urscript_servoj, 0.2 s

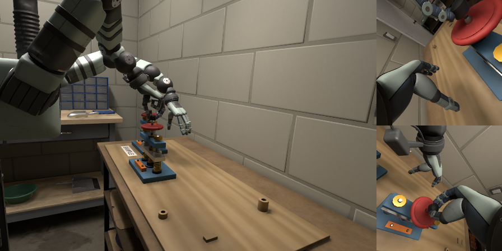R joints 150 18 62 130 69 -7 29, 425 -105 223, 0 0 -100, 97 -26 0, 15, tips 13 25 104, 20 53 105, 6 52 105, -9 36 47. L joints 118 10 57 81 23 -27 -77, 541 -62 153, 5 0 -100, -22 98 -2, 81, tips 12 13 102, 17 -89 104, 4 -92 104, -11 -93 101. Torso joints 738. Base. Camera 145 -887 353, 47 86 -19, 88 -47 6
servoj([2.6099, 0.3116, 1.0744, 2.2616, 1.1978, -0.1231, 0.4977]) # right
rq_move(207) # right
set_thumb([0.013, 0.025, 0.104]) # right
set_index([0.020, 0.053, 0.105]) # right
set_middle([0.006, 0.052, 0.105]) # right
set_ring([-0.009, 0.036, 0.047]) # right
servoj([2.0613, 0.1676, 0.9871, 1.4077, 0.4003, -0.4673, -1.3394]) # left
rq_move(0) # left
set_thumb([0.012, 0.013, 0.102]) # left
set_index([0.017, -0.089, 0.104]) # left
set_middle([0.004, -0.092, 0.104]) # left
set_ring([-0.011, -0.093, 0.101]) # left
set_torso([0.738])
set_base([0.000, 0.000, 0.0000])

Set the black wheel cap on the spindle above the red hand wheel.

servoj([2.6089, 0.3100, 1.0743, 2.2639, 1.1974, -0.1215, 0.5010]) # right
rq_move(253) # right
set_thumb([0.014, 0.039, 0.100]) # right
set_index([0.019, 0.047, 0.103]) # right
set_middle([0.005, 0.046, 0.102]) # right
set_thumb([0.012, 0.012, 0.102]) # left
set_index([0.018, -0.092, 0.103]) # left
set_ring([-0.010, -0.093, 0.101]) # left
set_base([0.000, 0.000, -0.0002])
